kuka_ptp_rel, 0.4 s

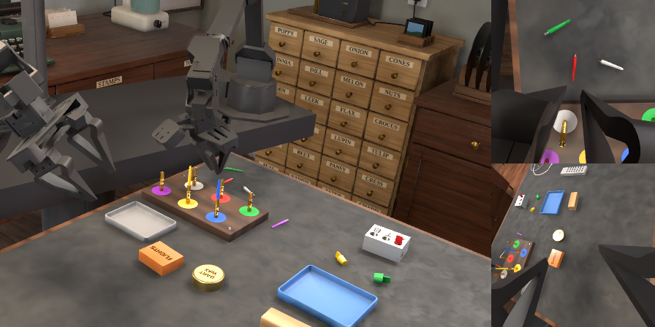R joints 20 9 98 29 40 147, 514 -234 201, 42 49 -77, 62 -77 -15, 66. L joints 56 30 89 -8 73 -35, 320 138 48, -1 25 -97, 100 -5 -2, 19. Camera 1185 -601 597, -65 63 -42, 65 75 10

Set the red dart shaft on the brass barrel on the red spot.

L: PTP_REL {A1 0.25, A2 1.23, A3 0.90, A4 -0.16, A5 -0.37, A6 5.08}
L: GRIP(19.2)
